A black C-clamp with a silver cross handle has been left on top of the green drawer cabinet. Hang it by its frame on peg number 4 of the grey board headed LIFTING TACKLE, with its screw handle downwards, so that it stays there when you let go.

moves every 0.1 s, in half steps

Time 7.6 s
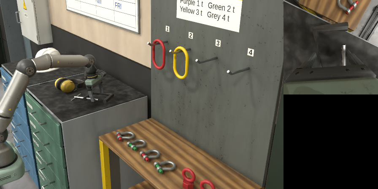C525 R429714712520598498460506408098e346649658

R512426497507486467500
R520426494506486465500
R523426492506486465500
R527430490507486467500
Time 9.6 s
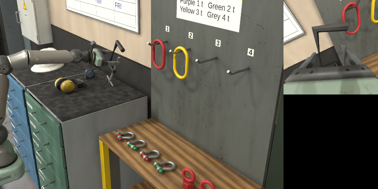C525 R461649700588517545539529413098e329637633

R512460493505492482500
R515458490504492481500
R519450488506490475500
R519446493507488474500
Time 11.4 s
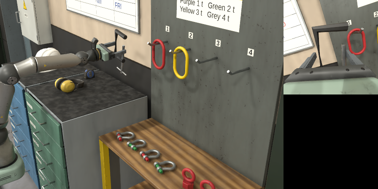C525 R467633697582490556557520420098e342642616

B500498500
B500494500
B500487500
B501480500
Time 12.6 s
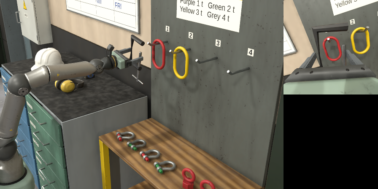C525 R492633662582490556557520420098e365642584

B501437501
B501433501
B501431501
B501430501
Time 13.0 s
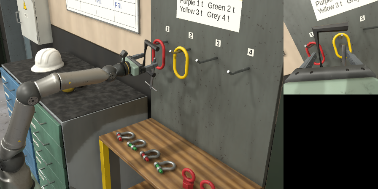C525 R510633638582490556557520420098e382642560

B502429501
B501429501
B500429500
B501430500
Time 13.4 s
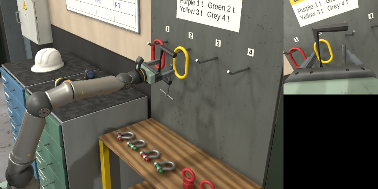C525 R528633613582490556557520420098e401642535

B502432501
B501434501
B500436501
B501439501
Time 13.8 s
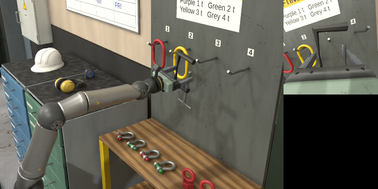C525 R545633589582490557557520421098e418642511

B501443501
B500448501
B500452500
B501457500
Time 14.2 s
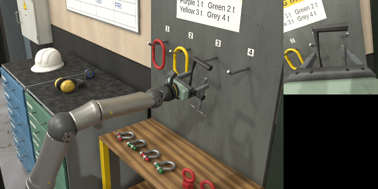C525 R558633571582490557558520421098e432642491

B501462501
B500468501
B500474500
B500480500
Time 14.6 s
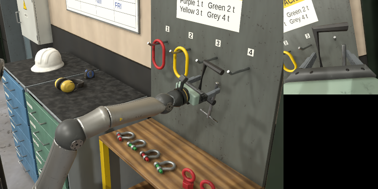C525 R566633561582490557558520421098e441642479

B500487500
B500493500
hold
hold
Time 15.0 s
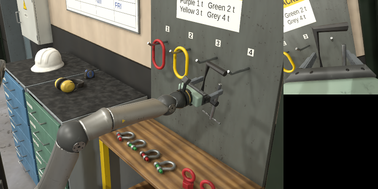C525 R567633559582490557558520421098e443642476

hold
hold
hold
R515496505
R533496510
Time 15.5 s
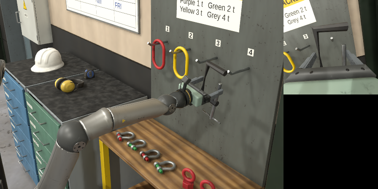C525 R568633559582490557558520421098e444642477

R552496522
R560492531
R565494539
R566496544
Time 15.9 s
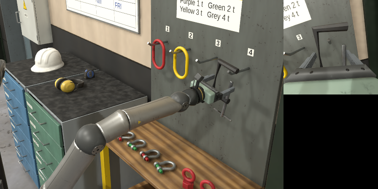C525 R582633565582491557558520421098e458649483

R563494547
R561498547
R550514534
R538528519
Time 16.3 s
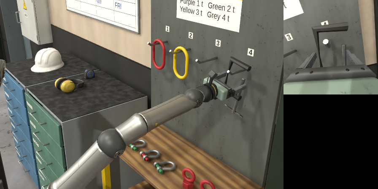C525 R596635575582491557558520421098e472661495

R521526503
R507520496
R500514493
R500508496
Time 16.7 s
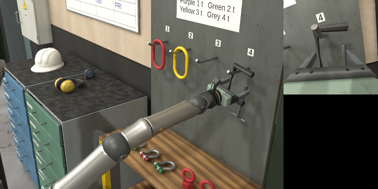C525 R599641575582490557558520421098e475664495

hold
R500504500
hold
hold
R500496500502500499500
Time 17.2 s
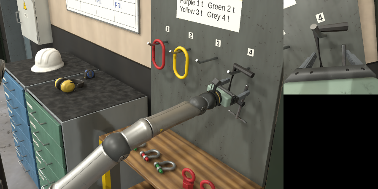C525 R599641575582489557558520421098e475664495

hold
hold
hold
hold
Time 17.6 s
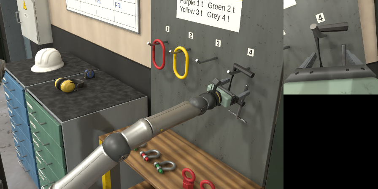C525 R599641575582489557558520421098e475664494

hold
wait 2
R500500500500500500512
hold
hold
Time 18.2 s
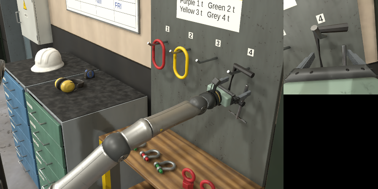C525 R599641575582489557558520421110e475664494

hold
R497502499
R485504491498500501500
R474506481
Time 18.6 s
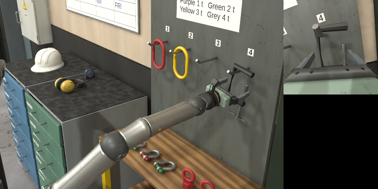C525 R597642574582489557558520421110e474662493

R460506471
R449504464
R438498454
R433498450
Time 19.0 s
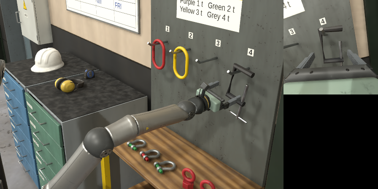C525 R584642565582489557558520421110e463652484

R436500455
R446500463
R458500472
R471500480
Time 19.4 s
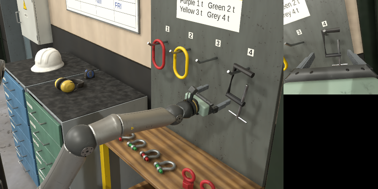C525 R573642557582490557558520421110e450645476

R486500490
hold
hold
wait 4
R503500501
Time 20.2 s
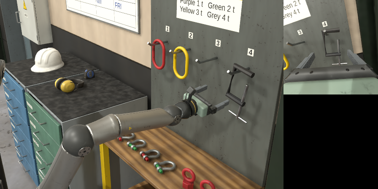C525 R572642556582490557558520421110e448644474

hold
hold
hold
hold
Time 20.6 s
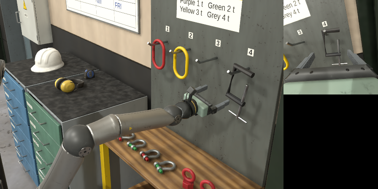C525 R573642556582490557558520421110e448645474

hold
hold
hold
hold
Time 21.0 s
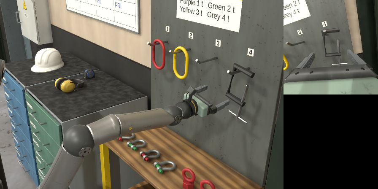C525 R573642556582490557558520421110e448645474

hold
hold
hold
hold
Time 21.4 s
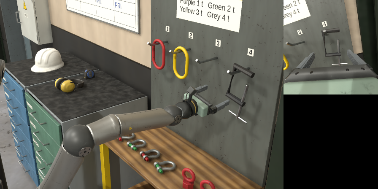C525 R573642556582490557558520421110e448645474

done
